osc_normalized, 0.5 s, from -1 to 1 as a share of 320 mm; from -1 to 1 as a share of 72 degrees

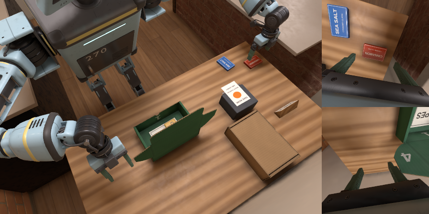R 546 -211 956, 42 2 -91, -3 100 0, 70. L 423 643 856, 0 0 -100, 7 100 0, 110. Base. Camera 765 -144 1668, -42 23 -88, 57 82 -6

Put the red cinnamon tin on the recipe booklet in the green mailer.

[0.000, 0.000, 0.000, 0.000, 0.000, 0.000, -0.27, -0.001, -0.010, -0.169, 0.000, 0.000, 0.000, -1.00, 0.000, 0.000, 0.000]
